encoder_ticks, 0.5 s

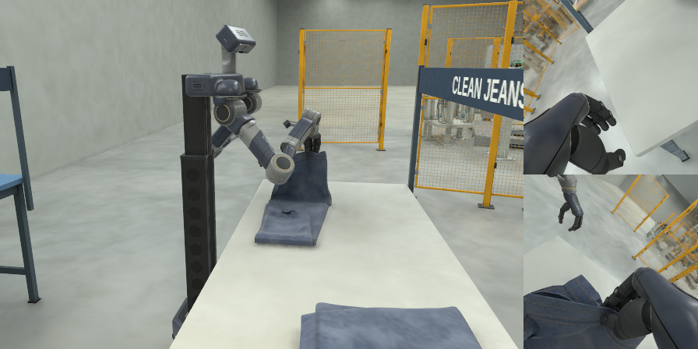R joints 21 51 -62 105 74 -76 -24, 372 81 232, 0 20 -98, 0 98 20, 1, tips 15 35 125, 21 52 126, 3 52 127, -13 47 122, -28 49 109. L joints -9 -40 87 108 75 -86 -63, 129 469 86, 0 -1 -100, -100 0 0, 37, tips 15 -21 124, 21 -73 126, 4 -73 126, -12 -73 122, -28 -75 109. Torso joints 626. Base. Camera 443 -1826 616, -14 96 -25, 99 15 0
2289,2625,1341,3238,2885,1182,1777,1,15,35,125,21,52,126,3,52,127,-13,47,122,-28,49,109,1941,1588,3034,3282,2900,1071,1329,37,15,-21,124,21,-73,126,4,-73,126,-12,-73,122,-28,-75,109,626,0,0,2048

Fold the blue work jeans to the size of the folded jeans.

2292,2624,1342,3242,2886,1181,1777,0,22,81,98,18,24,112,5,35,118,-13,47,122,-28,49,109,1946,1588,3033,3285,2901,1070,1328,37,15,-20,124,21,-73,125,4,-73,126,-12,-73,122,-28,-75,109,626,-1,-95,2048
